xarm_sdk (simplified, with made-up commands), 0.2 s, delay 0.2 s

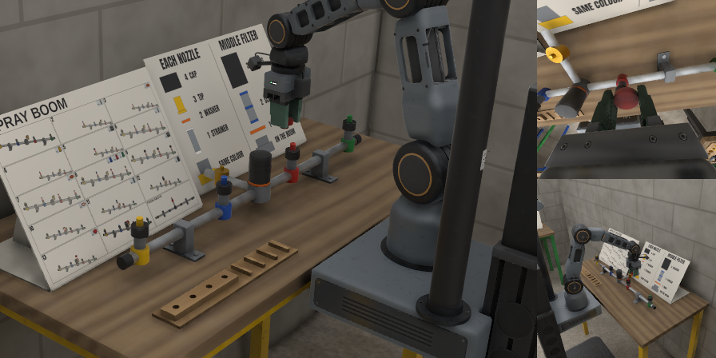R 449 -96 157, -1 0 -100, 0 -100 0, 34. Base. Camera -529 1365 798, 52 -75 -41, -81 -59 5
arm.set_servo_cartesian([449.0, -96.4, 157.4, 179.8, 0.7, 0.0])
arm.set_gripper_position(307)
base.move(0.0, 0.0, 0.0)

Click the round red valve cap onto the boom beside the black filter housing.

arm.set_servo_cartesian([490.9, -9.6, 135.3, 179.8, 0.6, 0.0])
arm.set_gripper_position(3)
